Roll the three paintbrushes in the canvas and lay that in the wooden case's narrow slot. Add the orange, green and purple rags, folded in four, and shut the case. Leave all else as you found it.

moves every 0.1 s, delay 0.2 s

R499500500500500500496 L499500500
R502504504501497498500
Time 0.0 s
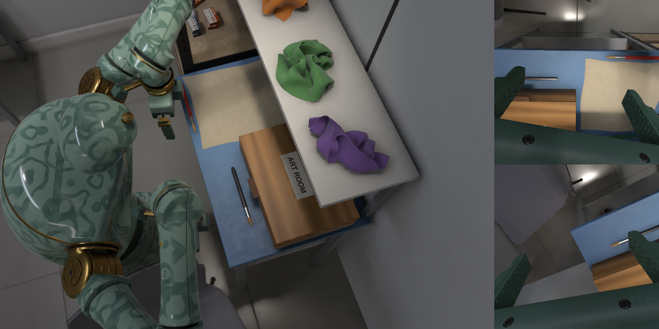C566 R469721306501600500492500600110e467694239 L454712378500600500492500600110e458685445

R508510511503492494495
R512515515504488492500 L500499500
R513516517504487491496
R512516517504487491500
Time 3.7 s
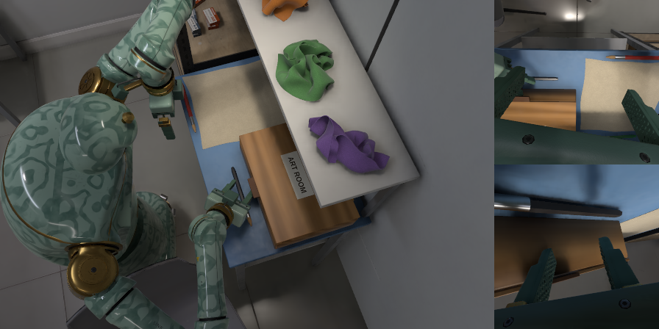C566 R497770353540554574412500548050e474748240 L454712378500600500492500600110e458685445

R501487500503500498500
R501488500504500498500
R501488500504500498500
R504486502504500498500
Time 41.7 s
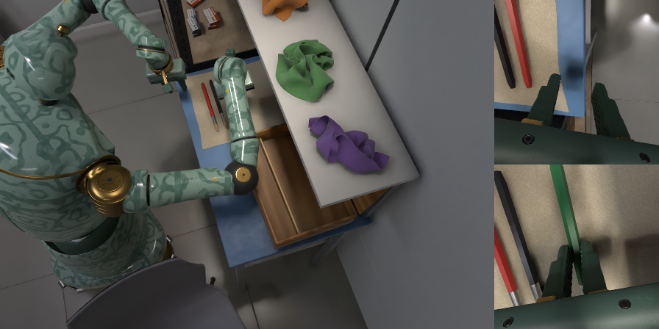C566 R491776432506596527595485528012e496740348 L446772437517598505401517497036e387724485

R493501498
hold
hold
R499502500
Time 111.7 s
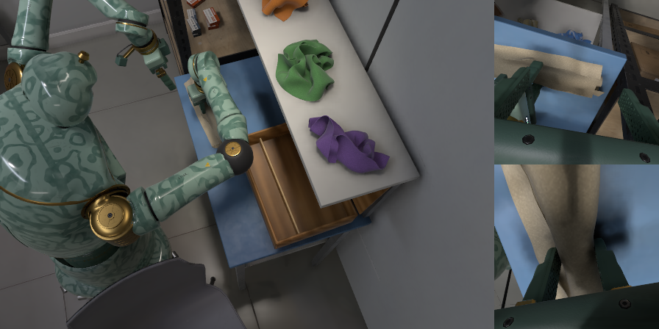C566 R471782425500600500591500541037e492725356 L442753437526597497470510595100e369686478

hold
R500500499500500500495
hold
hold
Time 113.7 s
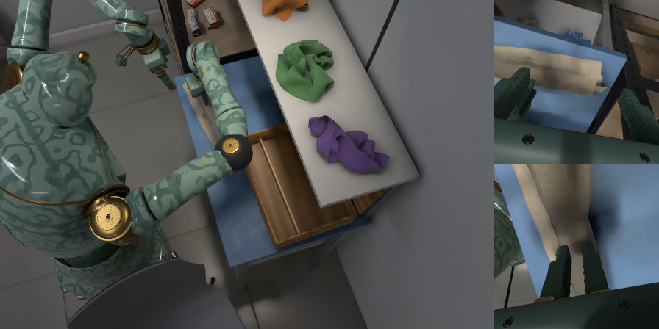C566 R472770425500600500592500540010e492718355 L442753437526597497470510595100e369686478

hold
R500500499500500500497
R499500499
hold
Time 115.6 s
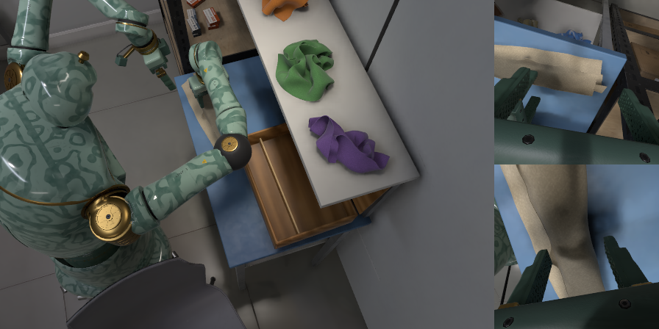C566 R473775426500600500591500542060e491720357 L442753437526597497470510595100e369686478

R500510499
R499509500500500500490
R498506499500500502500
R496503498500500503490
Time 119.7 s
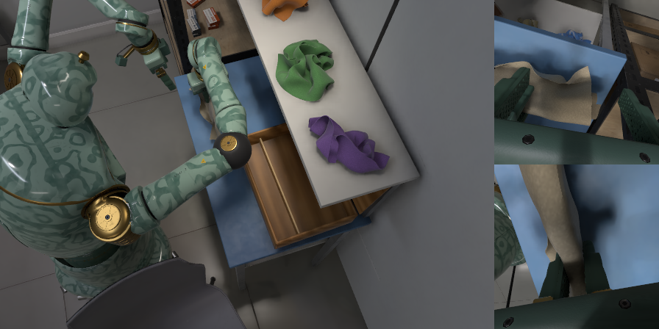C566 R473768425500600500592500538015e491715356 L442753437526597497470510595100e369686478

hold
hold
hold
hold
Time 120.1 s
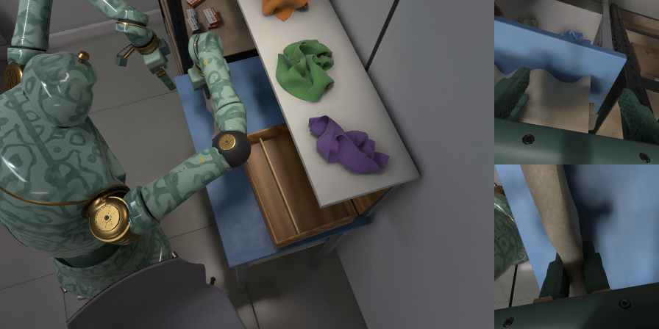C566 R474764425500600500593500537015e491713355 L442753437526597497470510595100e369686478

hold
hold
hold
hold
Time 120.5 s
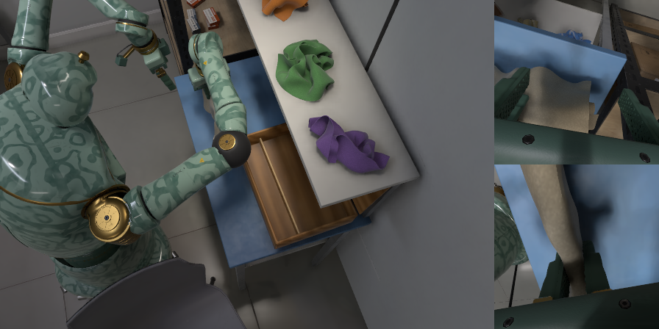C566 R474764425500600500593500537015e491713355 L442753437526597497470510595100e369686478

hold
hold
hold
hold
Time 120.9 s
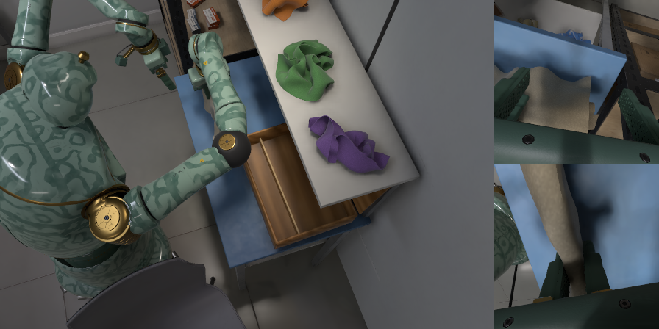C566 R474764425500600500593500537015e491713355 L442753437526597497470510595100e369686478

hold
hold
hold
hold
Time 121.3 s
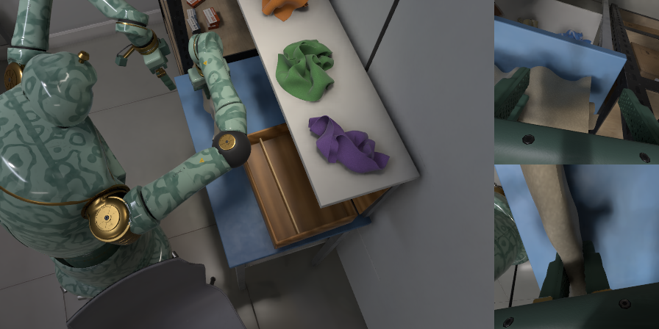C566 R474764425500600500593500537015e491713355 L442753437526597497470510595100e369686478

hold
hold
R503488493501500497500
R507476486502501494500
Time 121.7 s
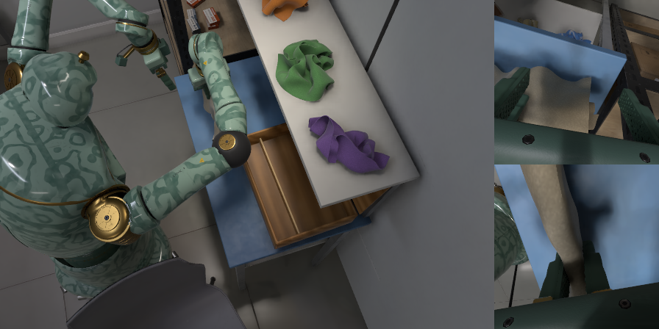C566 R474764425500600500593500537015e491713355 L442753437526597497470510595100e369686478

R509469481502501493500
R509471480502501493500
R510479477502500494500e507488476
R513486473502500494500e509493473
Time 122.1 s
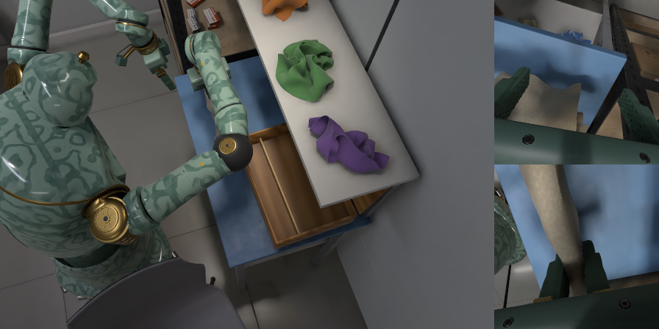C566 R477756421507600502593493536015e492707350 L442753437526597497470510595100e369686478

R514490470502501493500
R514490469502501493500
R514490470502501493500
R514490470502501493500
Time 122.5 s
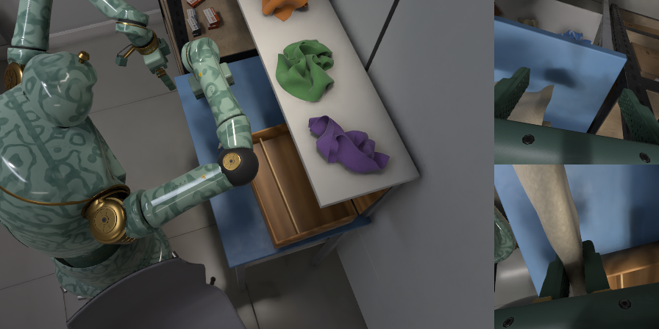C566 R482750410516599505592483535015e495703339 L442753437526597497470511595100e369686478

R514490470502501493500
R514491470501501494500
R516494471501501494500
R517497473501500494500
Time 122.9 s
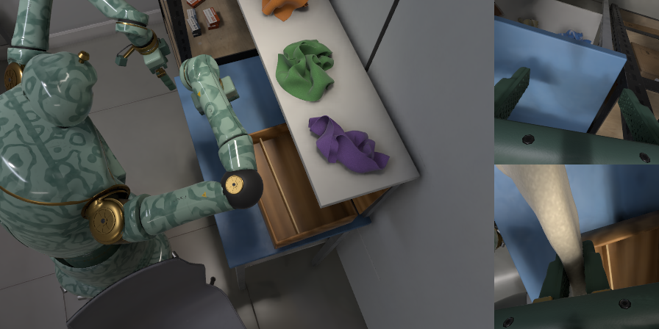C566 R487746397526596509590472533015e497700325 L442753437526597497470511595100e369686478

R518498474501500495500
R518498474502501495500
R518499475502501495500
R518499474501500495500
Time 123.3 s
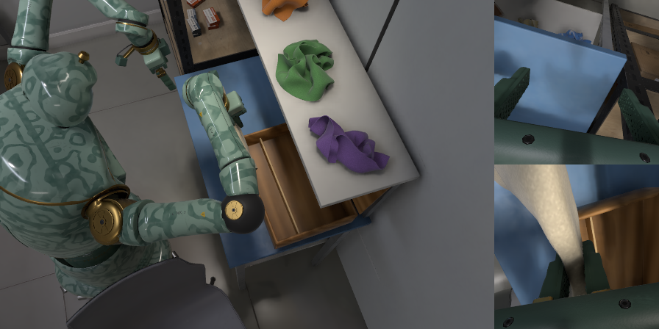C566 R494744386534593510588464532015e497700311 L442753437526597497470511595100e369686478

R517499474501500495500
R517498474502501495500
R518498474502501495500
R519499475501500495500
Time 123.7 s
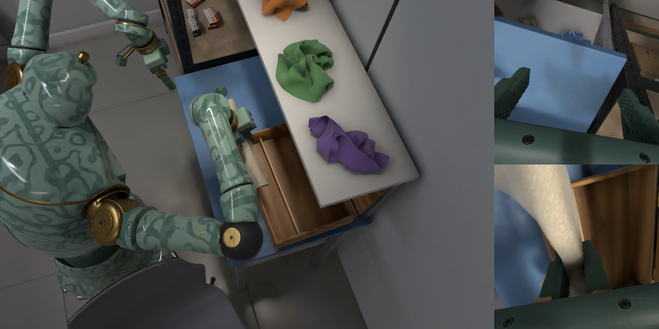C566 R502744375541591513585458531015e496702298 L442753437526597497470511595100e369686478

R521500479501500495500
R524501484501501495500
R527502486501501495500
R527503487501500495500
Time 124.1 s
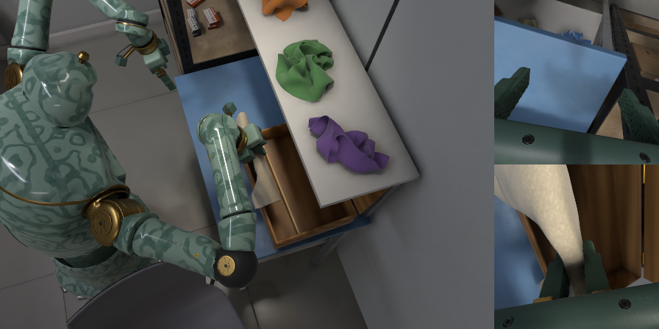C566 R510744365547587515582451529015e493706286 L442753437526597497470511595100e369686478

R527502486502500495500
R526502488502500495500
R524506494501500496500
R521510501500500497500
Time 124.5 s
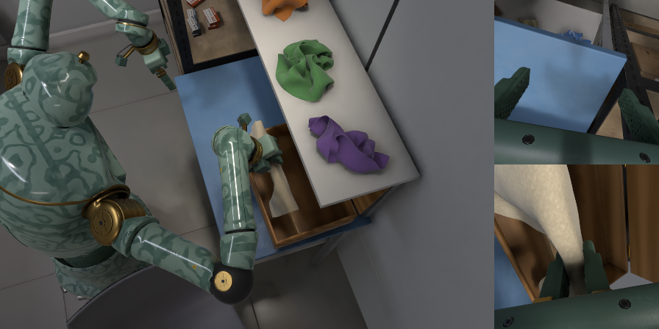C566 R521745359553584516579445528015e491711279 L442753437526597497470511595100e369686478

R520511505501500497500
R518511505
R512513503
R505516501500500501500
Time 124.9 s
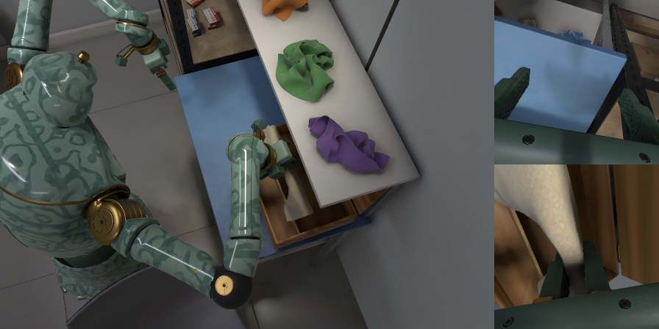C566 R531749359556581517576441528015e491714278 L442753437526597497470510595100e369686478

R501517500499500502500
R500516500
R500510500
hold
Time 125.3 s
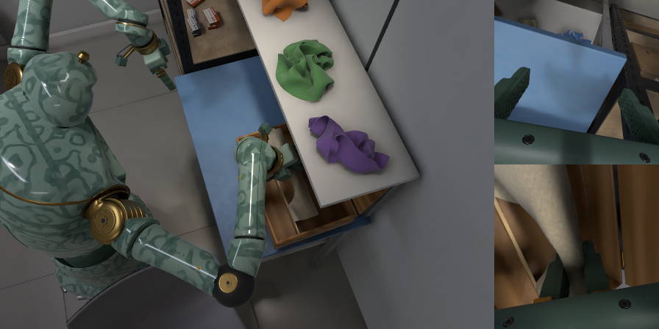C566 R534756359556581517577442528015e492717279 L442753437526597497470510595100e369686478

hold
hold
hold
hold
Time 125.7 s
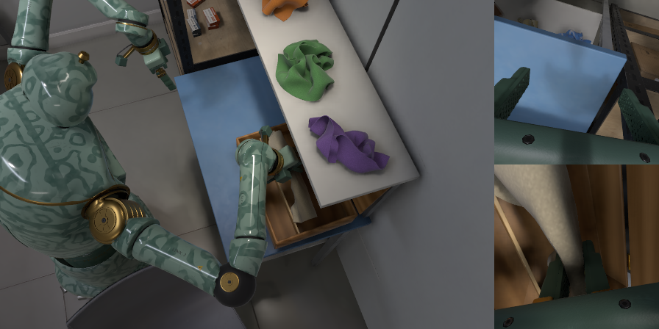C566 R534758360555582517577442528015e493718279 L442753437526597497470510595100e369686478

hold
hold
hold
hold
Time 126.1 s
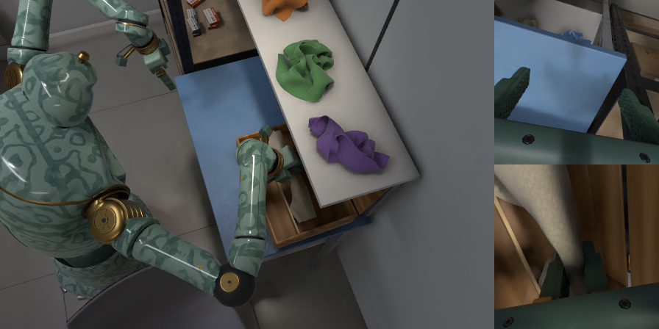C566 R534758360555582517577442528015e493718279 L442753437526597497470510595100e369686478

hold
hold
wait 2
R506497501501500498500
R513496503502500496500
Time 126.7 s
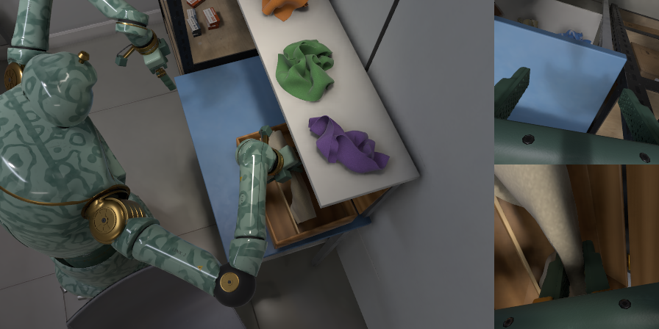C566 R534758360555582517577442528015e493718279 L442753437526597497470510595100e369686478

R517495504502500494500
R515496504501500494500
R508502502501500497500
R501508500500500500500
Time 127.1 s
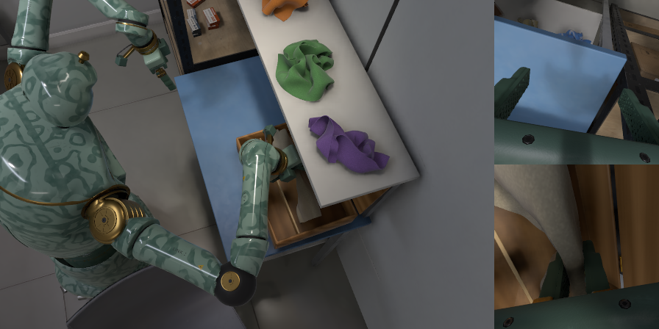C566 R539757361559579518574438527015e493718280 L442753437526597497470510595100e369686478

R498512499500500502500
R496512498499500503500
R490509496498500505500
R484506495498500507500
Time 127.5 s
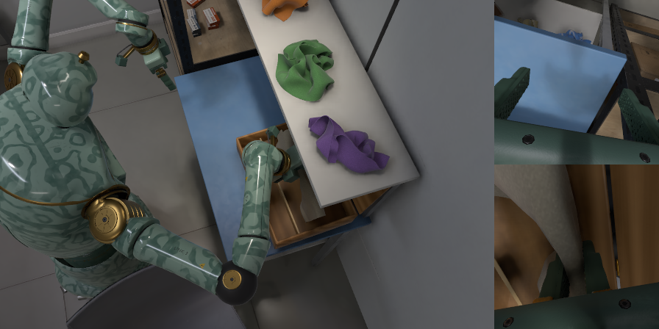C566 R541760361560578518573437527015e493719280 L442753437526597497470510595100e369686478

R481503494498500508500
R480504494497500508500
R479504493497500510500
R479505493497500511500
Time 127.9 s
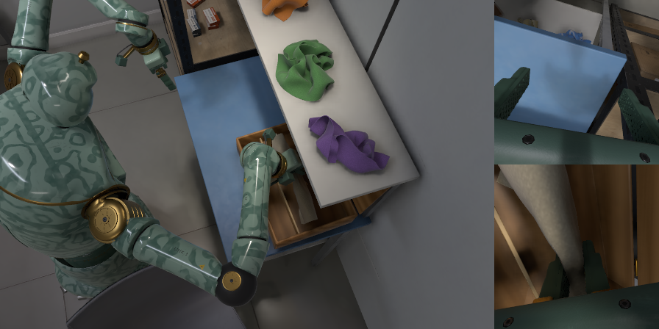C566 R536763359553583516578445528015e493719279 L442753437526597497470510595100e369686478

R479505493496500511500
R479505493496500511500e500495502
R480506494496501513500e500494501
R482508494496501514500
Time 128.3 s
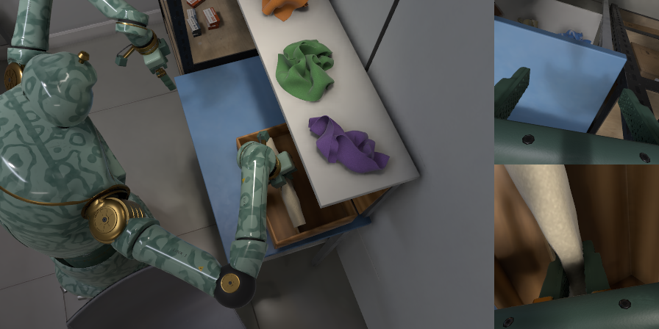C566 R527766357540591512585458531015e493719279 L442753437526597497470510595100e369686478

R484509495495500514500
R485510495495500514500
R487510496496500514500
R491511497496500514500
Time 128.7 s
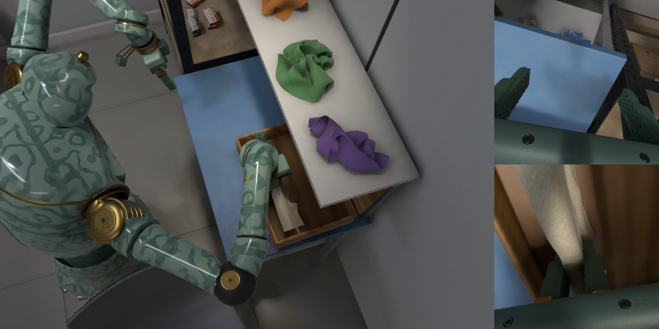C566 R520769354522597506592477532015e493718280 L442753437526597497470510595100e369686478

R493512498496500513500
R494512498496500512500
R496507498498500508500
R498502499499500503500
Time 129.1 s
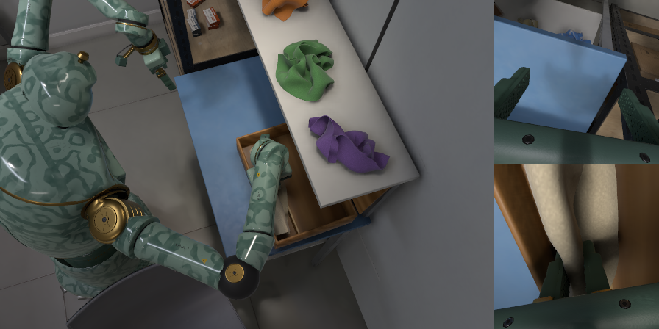C566 R515774353502600501594498533015e495718284 L442753437526597497470510595100e369686478

hold
hold
hold
hold
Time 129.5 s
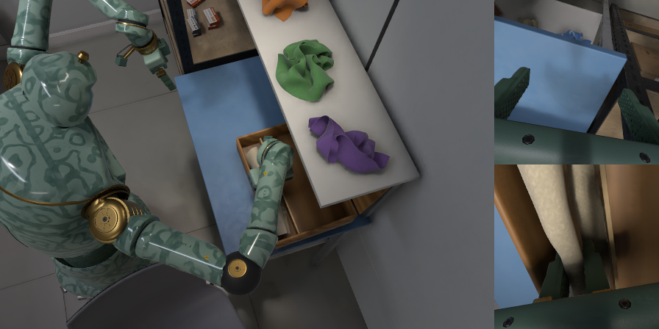C566 R514776353495600498594505533015e496719285 L442753437526597497470510595100e369686478

R500501500499500503500
R500504500498500506500
R501506500498500508500
R501506500498500508500
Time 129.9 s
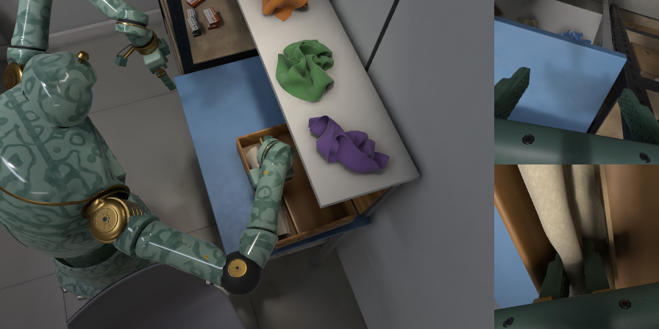C566 R514776353494600498594507533015e496719286 L442753437526597497470510595100e369686478

R501505500498500507500
R500504500498500506500
R500502500498500504500
hold
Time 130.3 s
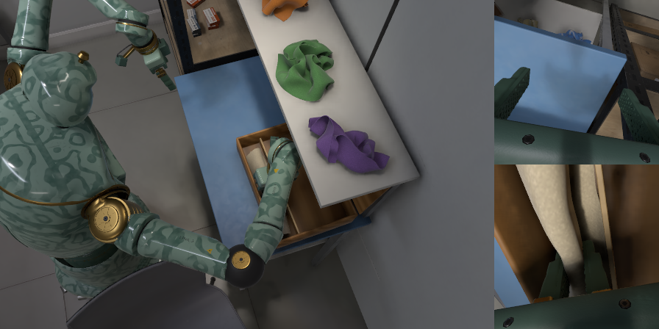C566 R515779353482598495593518533015e498719289 L442753437526597497470510595100e369686478

hold
hold
hold
hold
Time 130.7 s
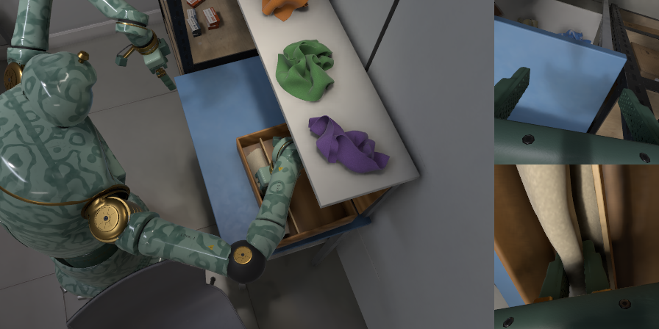C566 R515780353479597493592522532015e498719291 L442753437526597497470510595100e369686478

R500500500500500500510
R500499500500500500506
hold
hold
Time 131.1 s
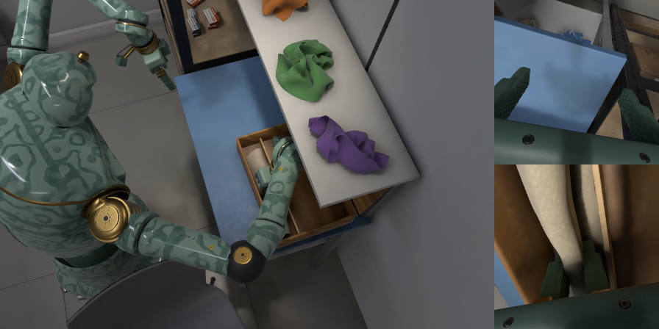C566 R515780353479597493592522532018e498720291 L442753437526597497470510595100e369686478

R500499500500500500506
hold
R500499500500500500506
hold
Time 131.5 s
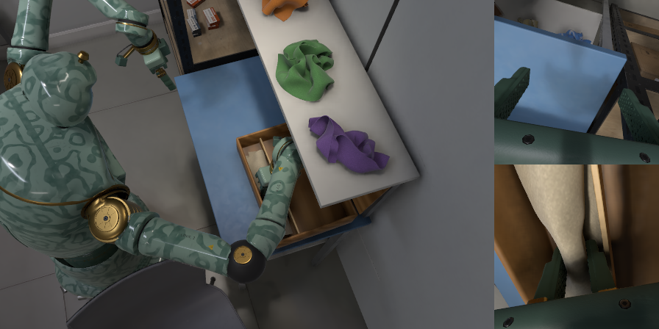C566 R515780353479597493592522532027e498719291 L442753437526597497470510595100e369686478

R501498500
R502494500501500498500
R502489501502500496500
R502485501502500494500
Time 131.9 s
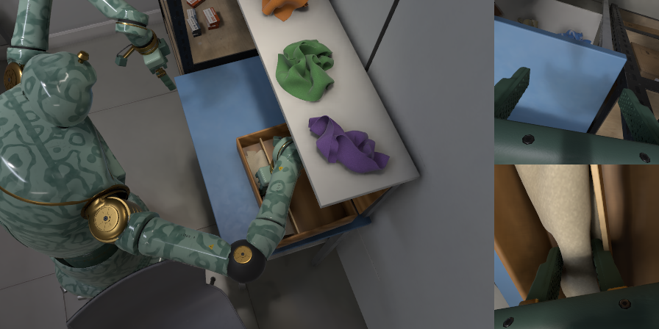C566 R515779353478597493592523532033e498719291 L442753437526597497470510595100e369686478

R502485500502500494500
R502486500502500495500
R501486500502500495503
R499484500503500490500
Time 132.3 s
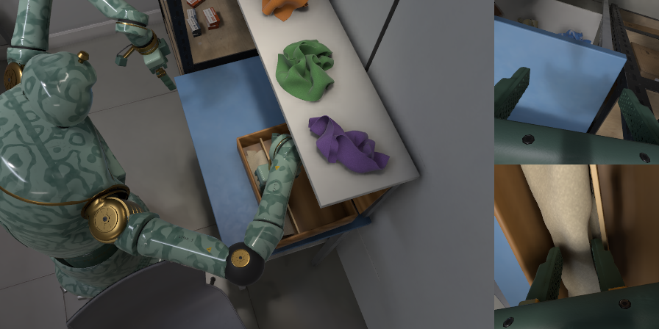C566 R516774354485599495593515533033e497718289 L442753437526597497470510595100e369686478

R496481499504500485504
R495479498505500482500
R494479498506500482505
R490478497506500484500
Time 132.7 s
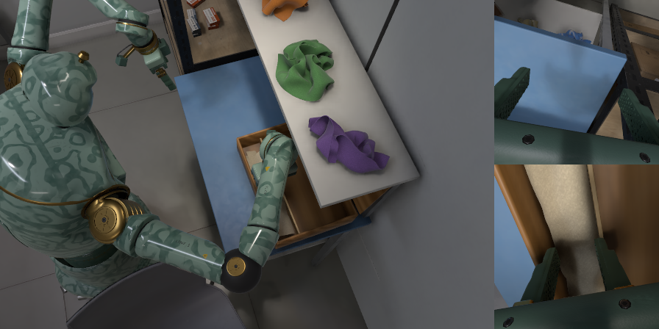C566 R516768354499600500594501533040e495716285 L442753437526597497470510595100e369686478

R484476495505500486505
R480475493504500486500
R480475493504500487500
R487482495503500491500
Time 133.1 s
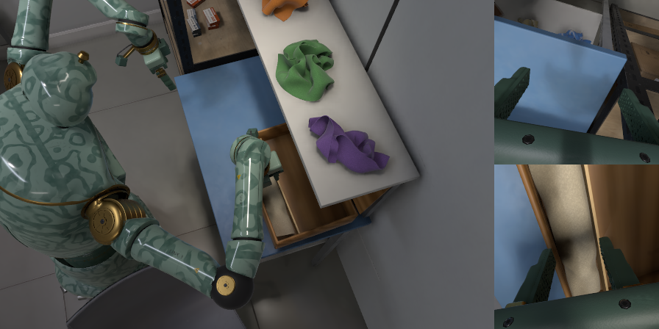C566 R512759352523597507592476532050e491715277 L442753437526597497470511595100e369686478

R494492498
hold
hold
hold
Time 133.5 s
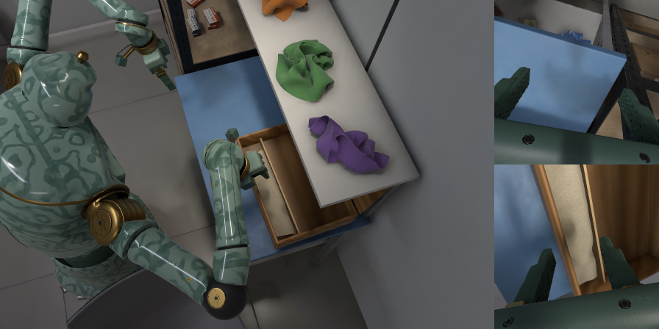C566 R506752350537592511587462531050e488714273 L442753437526597497470511595100e369686478

B498501494
B494502483
B488504468
B483506455
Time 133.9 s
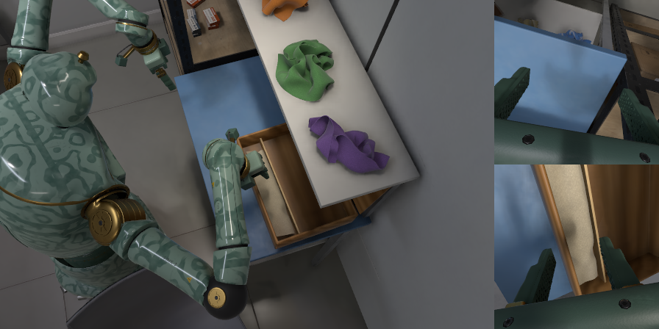C566 R506752350536593511588462530050e488714273 L442753437526597497471511595100e370686478

B479508443
B476510434
B473511427
B472512424
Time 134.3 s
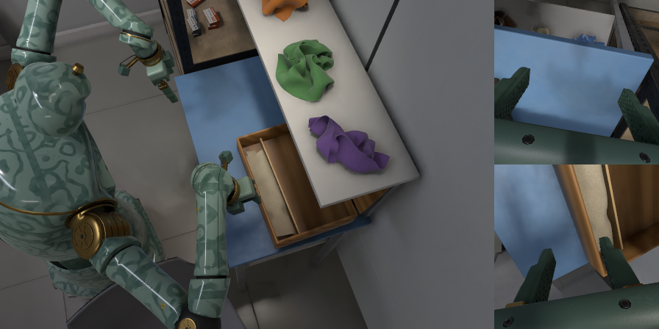C566 R499752330537593506591462520050e472714256 L446753424525597494482511598100e379686474

B472512423
B473511426
B475510432
B478508440
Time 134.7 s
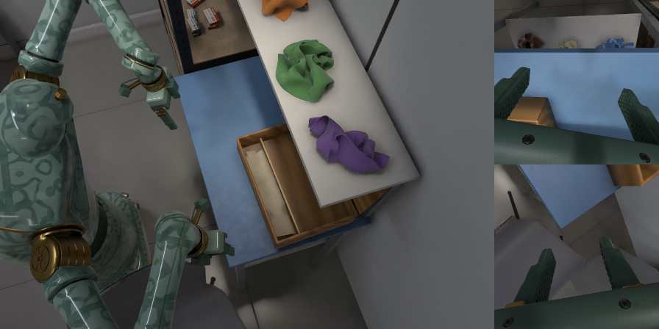C566 R481752298538593498593462500050e438714232 L449753401523597489504510599100e395686465

B482507451
B487505465
B492503479
hold
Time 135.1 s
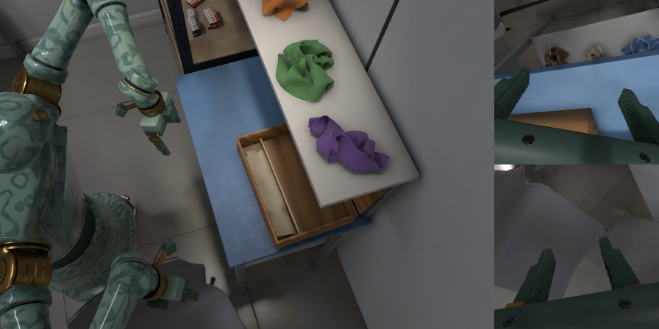C566 R461752275537593492591462483050e407714218 L448753382521597485521510597100e406686454

hold
hold
hold
hold
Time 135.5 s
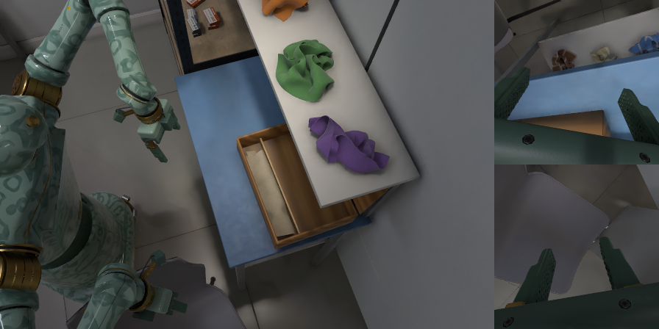C566 R456752271536593490590462480050e400714215 L447753379520597484525510596100e408686452

L500495503499493499500e499503503
L501491507498486499500e497506508
L501488509497482499500
L501488509497481498500
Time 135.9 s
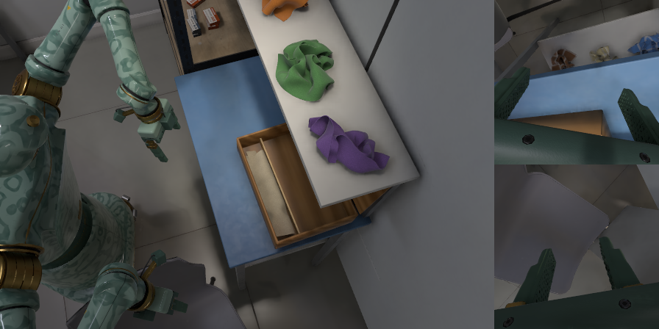C566 R456752271536593490590462480050e400714215 L447752379521596485522511597100e407686453

L501488509498482498500e494500506
L501488509498482499500e497504506
L502488509497482499500e497503505
L502489509497482498500e497503504
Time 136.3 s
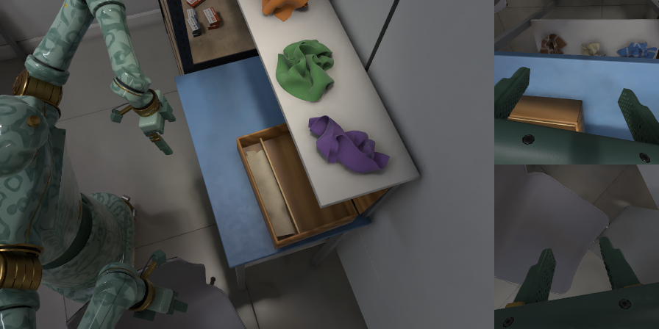C566 R456752271536593490590462480050e400714215 L448748383527595487496514599100e405687456

L501488509497482498500e497503505
L500489509498482498500e497501503
L501488509498482498500e496498502
L501488509498482499500e497499502
